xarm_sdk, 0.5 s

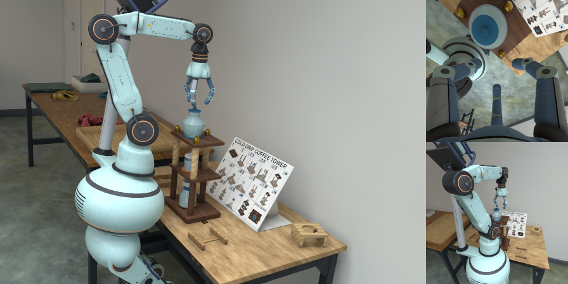R 169 -45 499, 1 1 -100, 26 -97 0, 60, tips 0 -38 146, 33 19 146, -33 19 146. Base. Camera -637 -1434 839, 52 80 -30, 85 -52 9
arm.set_servo_cartesian([169.1, -44.8, 498.8, -179.8, -0.7, 15.1])
arm.set_gripper_position(358)
arm.move_thumb(0.0, -38.1, 146.3)
arm.move_index(32.6, 19.1, 146.4)
arm.move_middle(-32.9, 18.9, 146.4)
base.move(0.0, 0.0, 0.0)

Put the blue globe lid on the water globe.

arm.set_servo_cartesian([150.5, -84.9, 508.5, -180.1, -0.3, 15.1])
arm.set_gripper_position(360)
arm.move_thumb(0.0, -38.2, 146.3)
arm.move_index(32.5, 19.4, 146.1)
arm.move_middle(-33.8, 19.5, 146.2)
base.move(0.1, 0.0, 0.0)
